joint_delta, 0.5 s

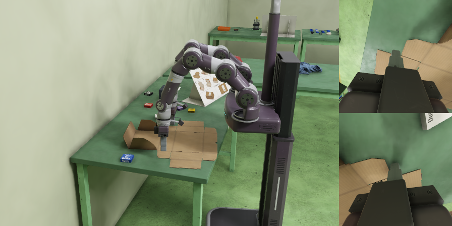R joints -1 51 16 96 -26 21 31, 454 -218 18, -2 -16 -99, -9 -98 16, 0. L joints -1 42 17 98 -24 25 28, 454 220 67, -1 17 -98, 9 -98 -17, 0. Torso joints 730. Base. Camera 238 1926 965, 10 -92 -38, -99 -11 0

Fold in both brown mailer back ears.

R500514505488490493510500 L499573533445448454561500 B500500500
